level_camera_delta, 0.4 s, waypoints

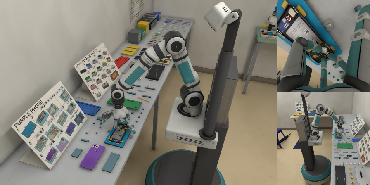R -105 1006 1098, 3 100 -1, 37 0 93, 28, tips 0 -22 132, 112 -36 130, 13 18 133, -13 18 133, -110 -36 132. Base. Camera 1033, 0 57 82, 100 -1 0

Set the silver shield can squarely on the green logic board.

R500496500500500500501t500500500i502499498m500500500r500500500l496499496 B500500500
